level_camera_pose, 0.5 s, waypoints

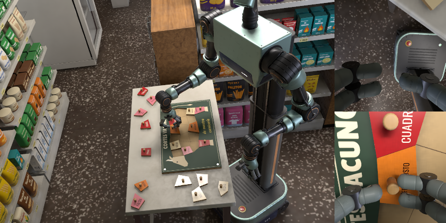R -157 1521 1397, 9 100 0, 99 -9 9, 16, tips 0 -17 130, 12 16 131, -12 16 131. L 223 1475 997, 0 100 0, -53 0 85, 18, tips 0 18 129, 12 -17 131, -12 -17 131. Base. Camera 2375, -9 70 71, 99 12 0
R461880599509600500599491509016t500500500i500500500m500500500 L556869499500600500447500585018t500500500i500500500m500500500 B500500500

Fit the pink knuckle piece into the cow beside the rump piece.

R457874608509600500599491493018t500499500i500501500m500501500
